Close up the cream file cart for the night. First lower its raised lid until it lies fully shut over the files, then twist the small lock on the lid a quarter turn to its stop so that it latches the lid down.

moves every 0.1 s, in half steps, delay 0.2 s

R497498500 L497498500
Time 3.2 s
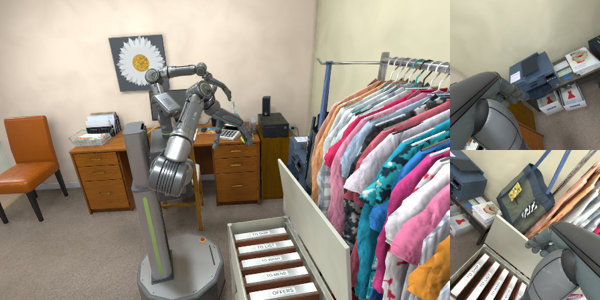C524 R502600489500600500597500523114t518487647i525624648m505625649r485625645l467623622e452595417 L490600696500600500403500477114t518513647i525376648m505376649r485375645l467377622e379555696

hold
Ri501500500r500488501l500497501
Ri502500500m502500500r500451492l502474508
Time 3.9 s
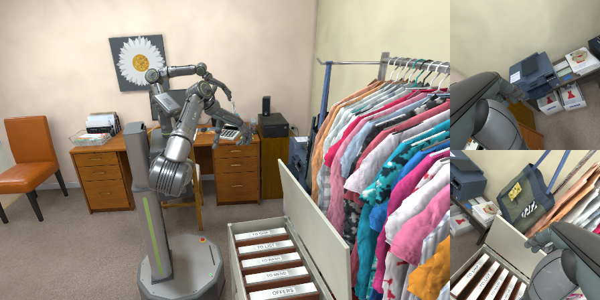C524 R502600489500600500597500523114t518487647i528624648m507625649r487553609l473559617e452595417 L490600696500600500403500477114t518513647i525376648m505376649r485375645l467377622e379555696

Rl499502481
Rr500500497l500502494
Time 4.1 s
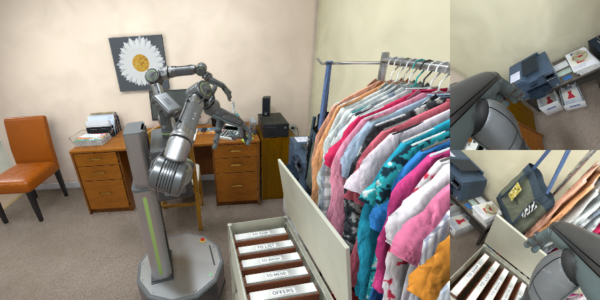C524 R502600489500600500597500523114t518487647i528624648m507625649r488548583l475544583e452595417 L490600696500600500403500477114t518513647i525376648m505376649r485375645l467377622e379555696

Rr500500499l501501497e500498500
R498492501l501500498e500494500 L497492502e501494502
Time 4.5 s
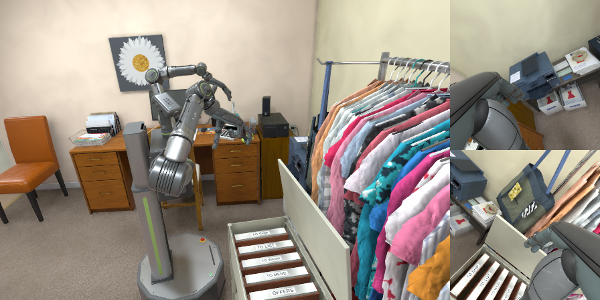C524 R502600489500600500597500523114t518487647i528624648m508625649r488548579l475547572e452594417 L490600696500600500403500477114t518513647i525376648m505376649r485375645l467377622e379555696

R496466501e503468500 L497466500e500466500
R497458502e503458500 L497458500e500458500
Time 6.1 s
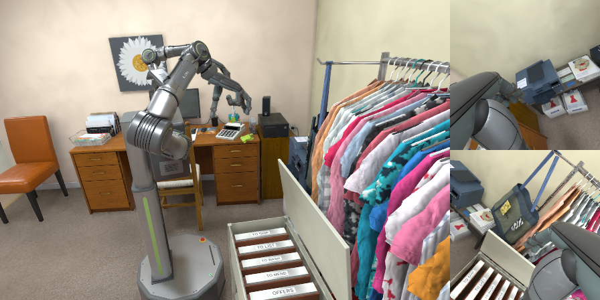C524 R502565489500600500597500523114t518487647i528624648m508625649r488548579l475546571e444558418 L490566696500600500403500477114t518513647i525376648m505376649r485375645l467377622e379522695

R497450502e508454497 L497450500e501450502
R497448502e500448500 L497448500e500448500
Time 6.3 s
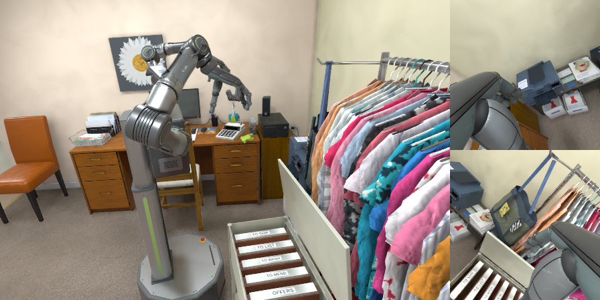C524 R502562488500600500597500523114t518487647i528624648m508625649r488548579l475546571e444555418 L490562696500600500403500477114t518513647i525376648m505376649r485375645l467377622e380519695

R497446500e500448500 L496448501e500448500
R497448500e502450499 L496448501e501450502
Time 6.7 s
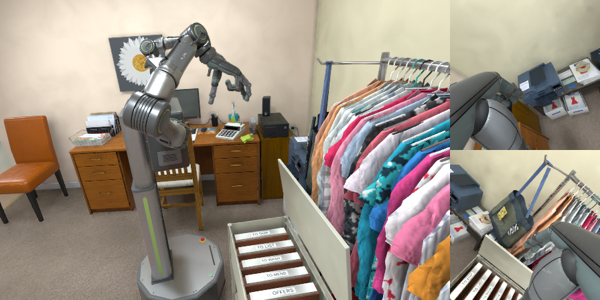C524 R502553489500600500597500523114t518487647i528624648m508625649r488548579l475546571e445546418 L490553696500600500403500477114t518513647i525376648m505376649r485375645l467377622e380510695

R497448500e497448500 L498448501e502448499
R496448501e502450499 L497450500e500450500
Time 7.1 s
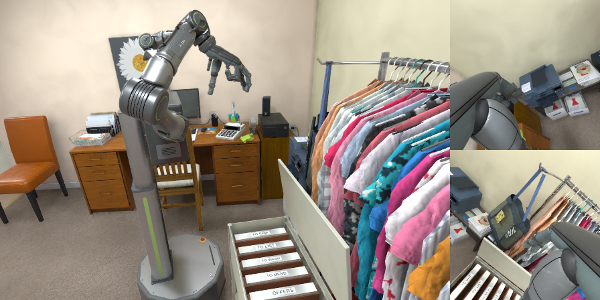C524 R502543489500600500597500523114t518487647i528624648m508625649r488548579l475546571e445535418 L490543696500600500403500477114t518513647i525376648m505376649r485375645l467377622e380499695

R497448500e500450500 L496448501e500450500
R497448500e500448500 L497448500e500450500
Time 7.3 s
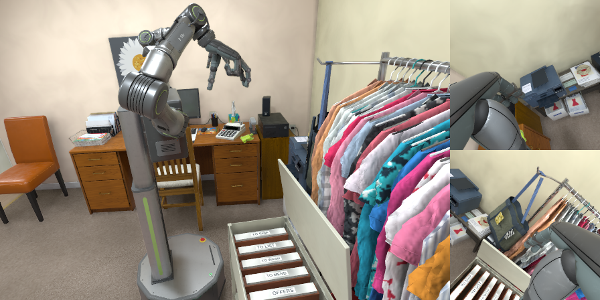C524 R502539489500600500597500523114t518487647i528624648m508625649r488548579l475546571e445531418 L490539696500600500403500477114t518513647i525376648m505376649r485375645l467377622e380495695

R498448501e498448501 L497448500e500450500
R496450501e504452499 L498450501e501450502
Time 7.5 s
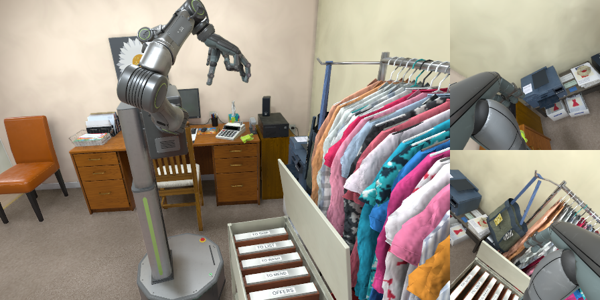C524 R502535489500600500597500523114t518487647i528624648m508625649r488548579l475546571e445529418 L490536696500600500403500477114t518513647i525376648m505376649r485375645l467377622e380493695

R496448501e500450500 L497448502e500450500
R497448500e498448501 L496448501e500450500
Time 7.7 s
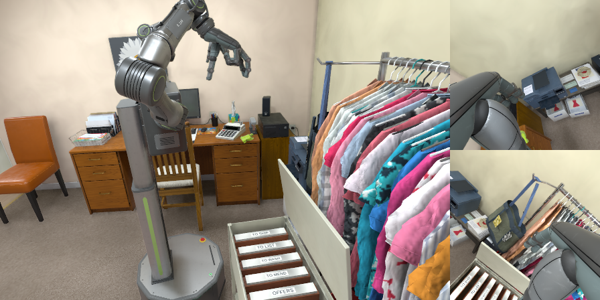C524 R502530489500600500597500523114t518487647i528624648m508625649r488548579l475546571e445522418 L490530696500600500403500477114t518513647i525376648m505376649r485375645l467377622e380486695

R498448501e500448500 L496448501e500450500
R496450501e506452498 L496450501e501450502
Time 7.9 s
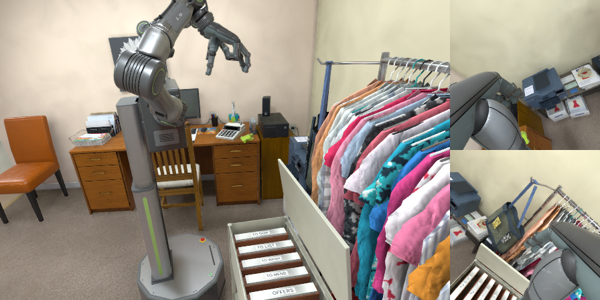C524 R502525489500600500597500523114t518487647i528624648m508625649r488548579l475546571e445518418 L490525696500600500403500477114t518513647i525376648m505376649r485375645l467377622e380482695

R496450501e506452498 L497450500e501450502
R497450500e504452499 L497450500e500450500
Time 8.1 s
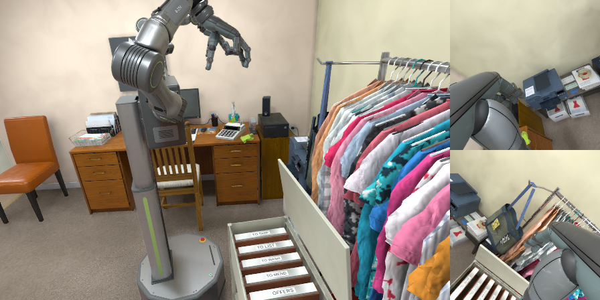C524 R502521489500600500597500523114t518487647i528624648m508625649r488548579l475546571e445513418 L490521696500600500403500477114t518513647i525376648m505376649r485375645l467377622e379477695

R497452500e512456496 L497452500e501450502
R497458500e543472491 L496460501e500454507
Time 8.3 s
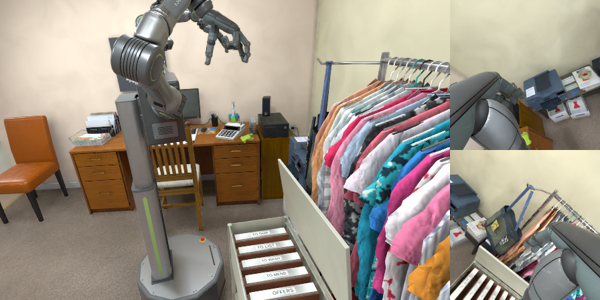C524 R502518489500600500597500523114t518487647i528624648m508625649r488548579l475546571e445511418 L490518696500600500403500477114t518513647i525376648m505376649r485375645l467377622e379475695

R497466502e553484491 L497468500e500462507
R498476501e537488493 L498476501e501472504
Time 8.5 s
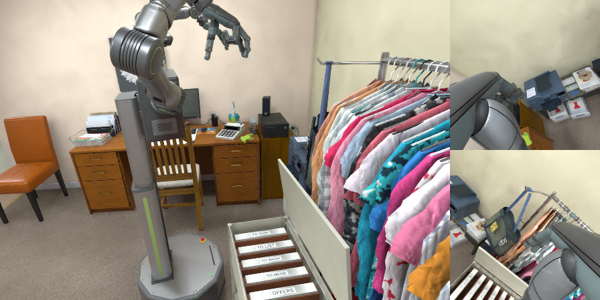C524 R502513489500600500597500523114t518487647i528624648m508625649r488548579l475546571e448506417 L490513696500600500403500477114t518513647i525376648m505376649r485375645l467377622e379469696

Re512490499
L496492501
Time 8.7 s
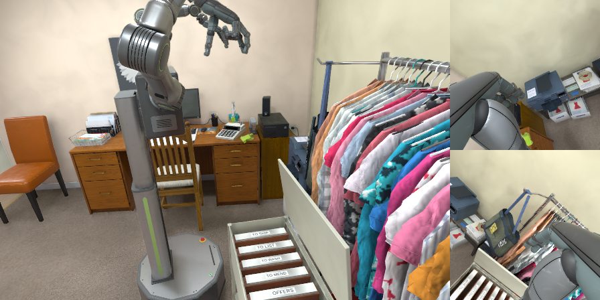C524 R502511489500600500597500523114t518487647i528624648m508625649r488548579l475546571e451506417 L490511696500600500403500477114t518513647i525376648m505376649r485375645l467377622e379467696

hold
hold
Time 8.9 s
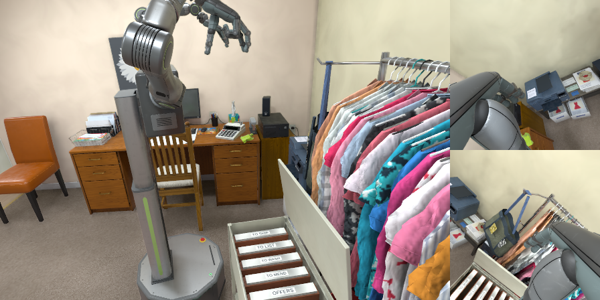C524 R503510489500600500597500523114t518487647i528624648m508625649r488548579l475546571e453505417 L490510696500600500403500477114t518513647i525376648m505376649r485375645l467377622e379465696

R494496499
hold
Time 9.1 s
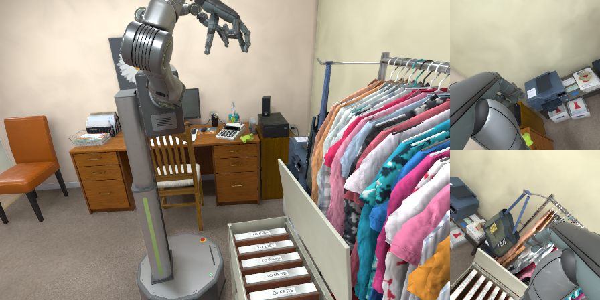C524 R502510489500600500597500523114t518487647i528624648m508625649r488548579l475546571e453505417 L490510696500600500403500477114t518513647i525376648m505376649r485375645l467377622e379465696

hold
E504508
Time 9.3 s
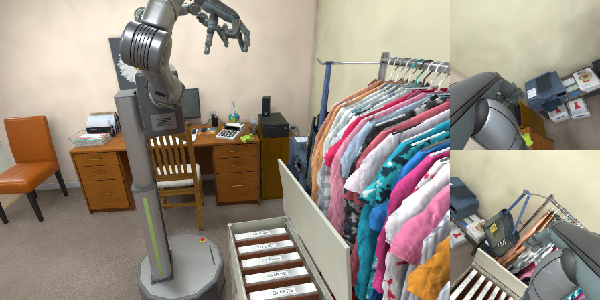C524 R502510489500600500597500523114t518487647i528624648m508625649r488548579l475546571e452504417 L490510696500600500403500477114t518513647i525376648m505376649r485375645l467377622e379465696

E514530
E527557
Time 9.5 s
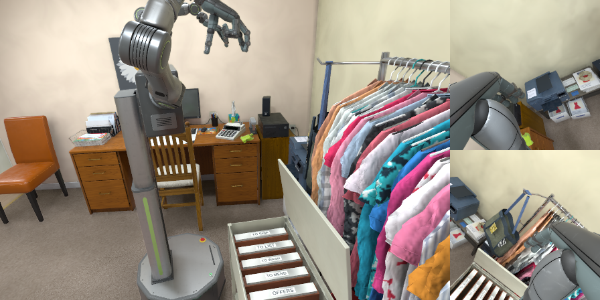C524 R502510489500600500597500523114t518487647i528624648m508625649r488548579l475546571e452504417 L490510696500600500403500477114t518513647i525376648m505376649r485375645l467377622e379465696

E534572
E531565
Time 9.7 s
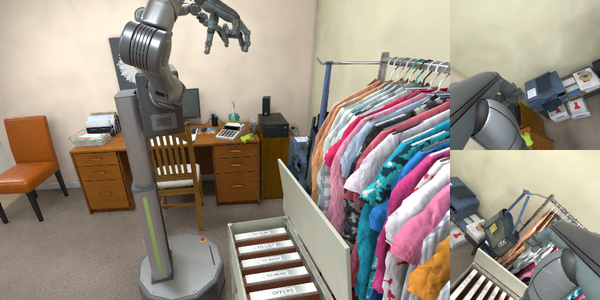C524 R502510489500600500597500523114t518487647i528624648m508625649r488548579l475546571e452504417 L490510696500600500403500477114t518513647i525376648m505376649r485375645l467377622e379465696

hold
hold
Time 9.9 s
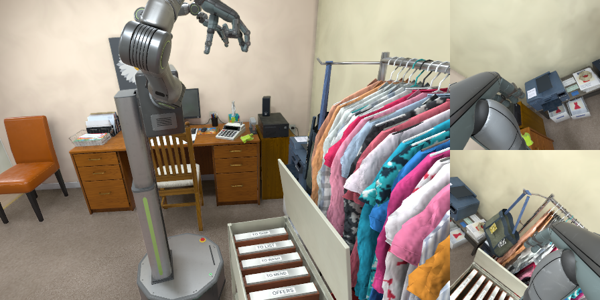C524 R502510489500600500597500523114t518487647i528624648m508625649r488548579l475546571e452504417 L490510696500600500403500477114t518513647i525376648m505376649r485375645l467377622e379465696

hold
hold
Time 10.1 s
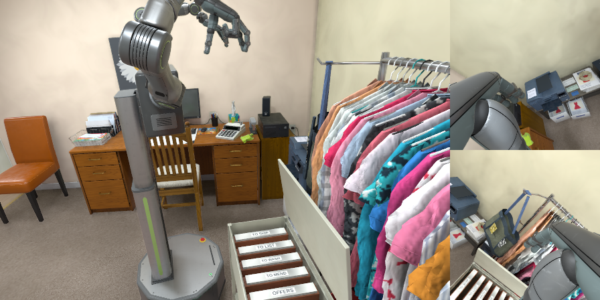C524 R502510489500600500597500523114t518487647i528624648m508625649r488548579l475546571e452504417 L490510696500600500403500477114t518513647i525376648m505376649r485375645l467377622e379465696

hold
hold
hold
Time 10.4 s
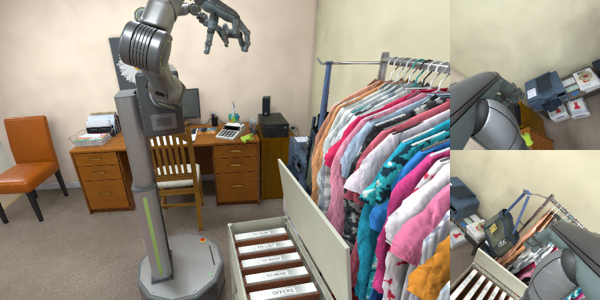C524 R502510489500600500597500523114t518487647i528624648m508625649r488548579l475546571e452504417 L490510696500600500403500477114t518513647i525376648m505376649r485375645l467377622e379465696

R513516503498504501500t500503501i500495501m500497500
R530536505497508504500t500506501i500491501m500494500e557522498
R549558508497512504500t500509501i500489500m500491500e571528497
R563570508497514504500t500510500i500490500m500490500e556522500
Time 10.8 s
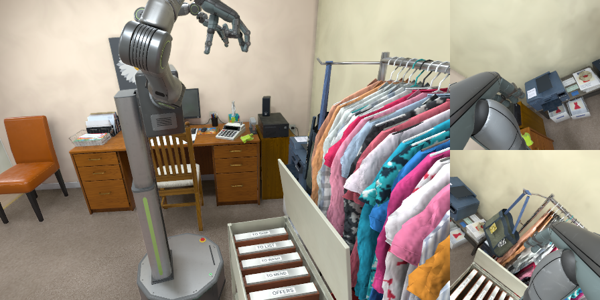C524 R504511489499600499598501522114t518488647i528621649m508623649r488548579l475546571e454505417 L490510696500600500403500477114t518513647i525376648m505376649r485375645l467377622e379465696

R572582508497518504500t500510500i500490500m500489500e528512501
R572590508499518503500t500510500i500490500m500489500e521508501
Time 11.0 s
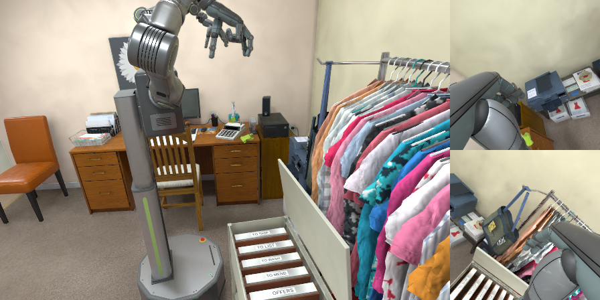C524 R508517490498600499598502518102t518495648i528613649m508617649r488548579l475546571e461508417 L490510696500600500403500477114t518513647i525376648m505376649r485375645l467377622e379465696

R568596505500518500500t500511500i500489500m500489500
R567598504499518498500t500511500i500489500m500489500e566552497
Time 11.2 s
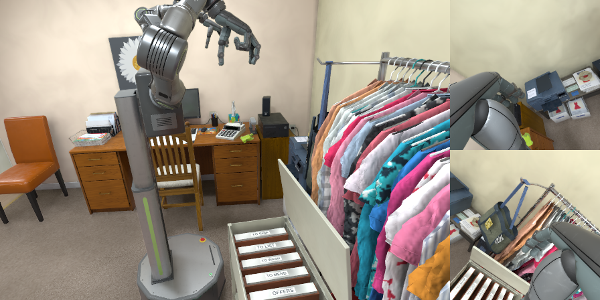C524 R515524490496600498599504513089t518501648i528607649m507610649r488548579l475546571e463508417 L491510696500600500403500477114t518513647i525376648m505376649r485375645l467377622e379465696

R567600504501520497500t500511500i500490500m500489500e581576496
R571604502503520496500t500510500i500496500m500494500e590594496
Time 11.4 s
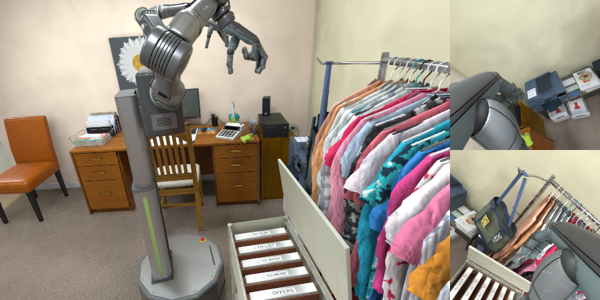C524 R521533491495600498600505507076t518508648i528600649m507603649r488548579l475546571e467512416 L490510696500600500403500477114t518513647i525376648m505376649r485375645l467377622e379465696

R570608500504520495500t500503500i500497500m500495500
R567610499504518495500t500502500m500496500
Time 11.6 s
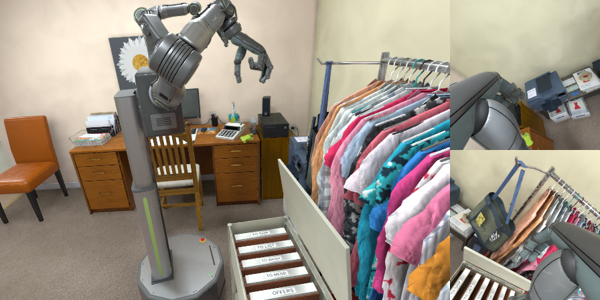C524 R526539491495600499600505503065t518513648i528595649m507598649r488548579l475546571e471515416 L489510696500600500403500477114t518513647i525376648m505376649r485375645l467377622e379465697

R559608497505520493500m500499500
R556610496507520492500t500508499i500495499m500496499r500500498l500500498
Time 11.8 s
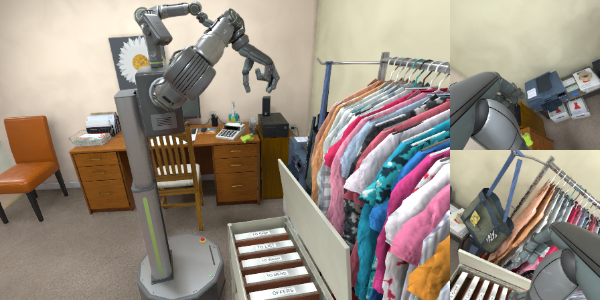C524 R534552491496600501600504496058t518517648i528593649m507594649r488548579l475546571e481528416 L490510696500600500403500477114t518513647i525376648m505376649r485375645l467377622e379465696

R553610493509520491500t500501500i500499500m500499500r501500500l501500500
R553614493509520491500t499500500i500501500r500500501l501500500
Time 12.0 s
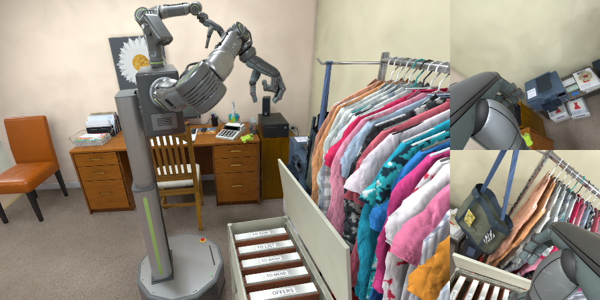C524 R539559491497600503600504492057t518518648i528592649m507592649r488548579l475546571e483533416 L490510696500600500403500477114t518513647i525376648m505376649r485375645l467377622e379465696

R551616490510520488500t500498500r500500501l500500501
R551618490510520488500i500501500
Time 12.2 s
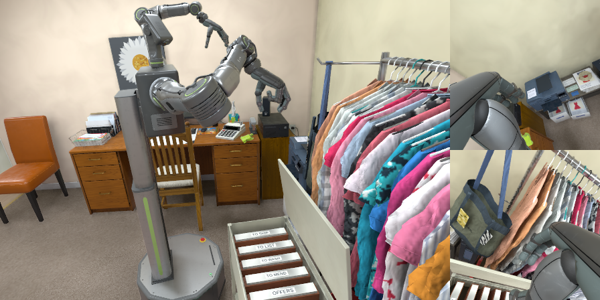C524 R545571491500600506599502484052t518521648i528590649m507591649r489548578l475546570e487547416 L490510696500600500403500477114t518513647i525376648m505376649r485375645l467377622e379465697

R547618487511522487500
R543618487511522487500
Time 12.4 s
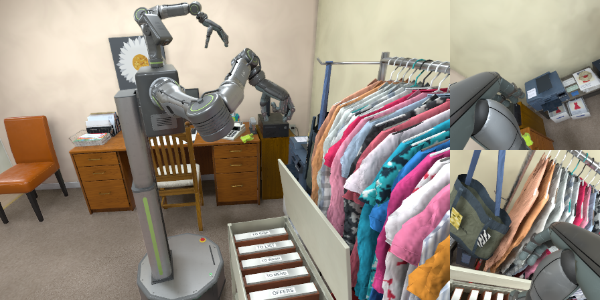C524 R550582490503600510598499478054t518520648i528591649m507591649r488548579l475546571e488560417 L490510696500600500403500477114t518513647i525376648m505376649r485375645l467377622e379465697

R539620484512522485500
R536620483512524485500
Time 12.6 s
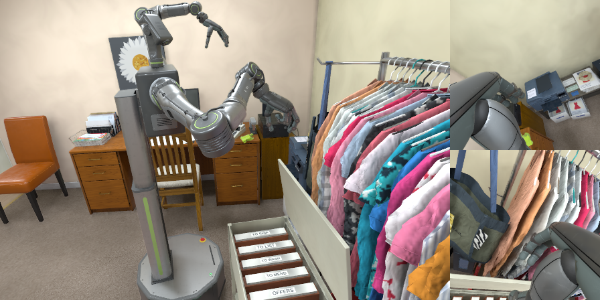C524 R553590489506599512596498474054t518520648i528591649m507591649r488548579l474546571e488566417 L490510696500600500403500477114t518513647i525376648m505376649r485375645l467377622e379465697

R533622481512524485500
R529622483513526482500
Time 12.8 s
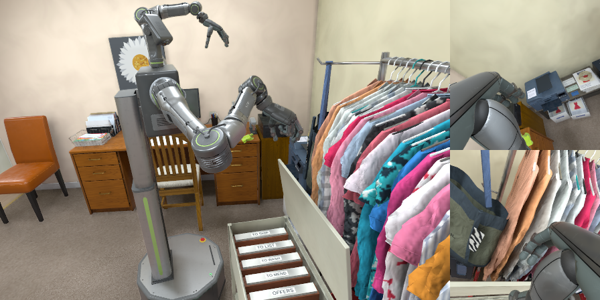C524 R558600488510598516594495467054t518520648i528591649m507591649r488548579l474546571e485579419 L490510696500600500403500477114t518513647i525376648m505376649r485375645l467377622e379465697

R527618482511524483500
R521612485511524483500
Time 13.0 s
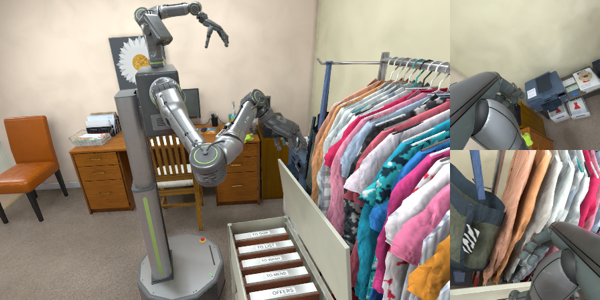C524 R562613487517597520591493459054t518520648i528591649m507591649r488548579l474546571e479599424 L490510696500600500403500477114t518513647i525376648m505376649r485375645l467377622e379465697

R516594487508520485500
R511576490504518487500
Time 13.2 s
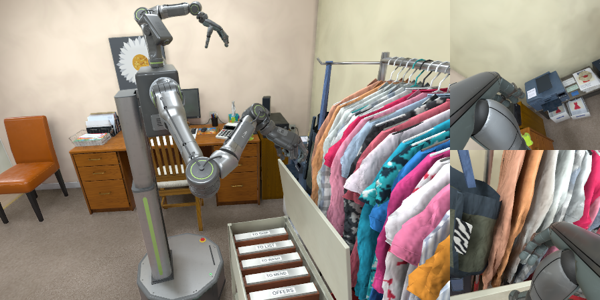C524 R565624485523595522587490452054t518520648i528591649m507591649r488548579l474546571e473610428 L490510696500600500403500477114t518513647i525376648m505376649r485375645l467377622e379465697

R505550493502512490500
hold
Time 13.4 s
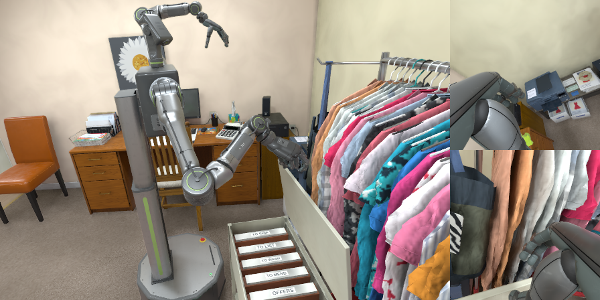C524 R566632484528593523584488446054t518520648i528591649m507591649r488548579l474546571e468619433 L490510696500600500403500477114t518513647i525376648m505376649r485375645l467377622e379465697

hold
hold
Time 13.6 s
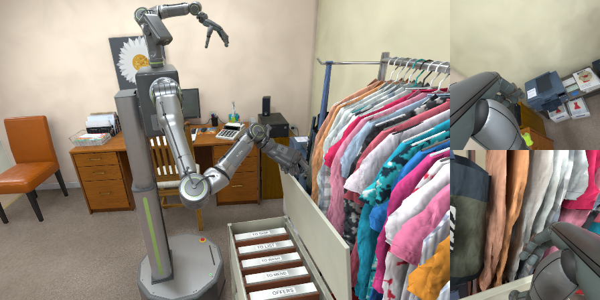C524 R567636484531592523582486444054t518520648i528591649m507591649r488548579l474546571e467621435 L490510696500600500403500477114t518513647i525376648m505376649r485375645l467377622e379465696

hold
hold
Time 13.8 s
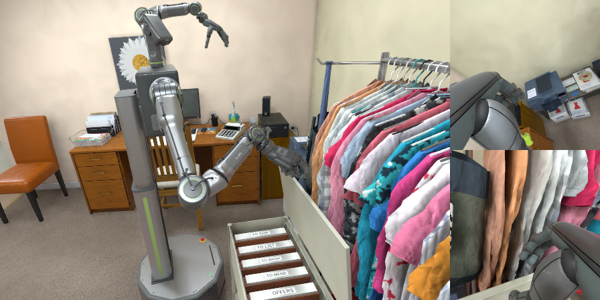C524 R567637483532592522581485443054t518520648i528591649m507591649r488548579l474546571e465623436 L490510696500600500403500477114t518513647i525376648m505376649r485375645l467377622e379465696

hold
R498496501
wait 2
R496496500
hold
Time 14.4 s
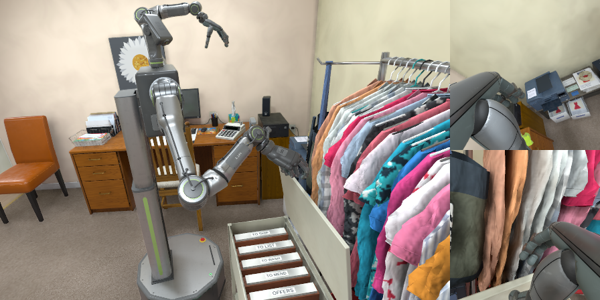C524 R567636484532592522581485443054t518520648i528591649m507591649r488548579l474546571e466623436 L490510696500600500403500477114t518513647i525376648m505376649r485375645l467377622e379465696

hold
R499514507501502497500
R500528513501504493500
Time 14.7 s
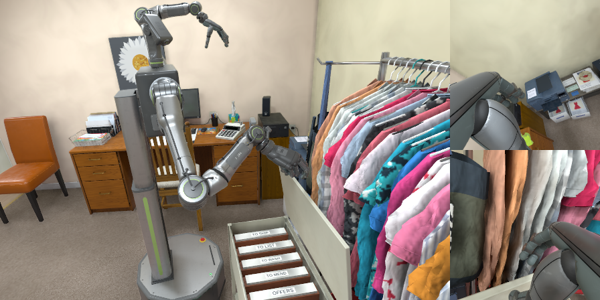C524 R567636484532592522581485443054t518520648i528591649m507591649r488548579l474546571e466623435 L490510696500600500403500477114t518513647i525376648m505376649r485375645l467377622e379465696

R501544524503506489500
R499548530503508487500
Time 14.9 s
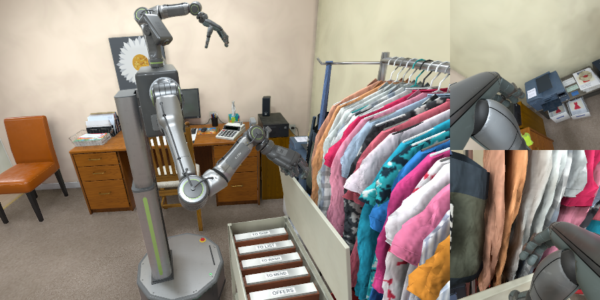C524 R567637484533592522581485443054t518520648i528591649m507591649r488548579l474546571e465623436 L490510696500600500403500477114t518513647i525376648m505376649r485375645l467377622e379465696

R498546530503506487500
R498540526502506490500
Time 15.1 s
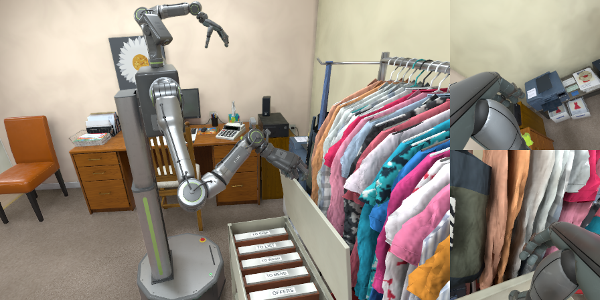C524 R568642486536590523579483441054t518520648i528591649m507591649r488548579l474546571e461633444 L490510696500600500403500477114t518513647i525376648m505376649r485375645l467377622e379465696

R503528519501504493500
R504516512502504495500
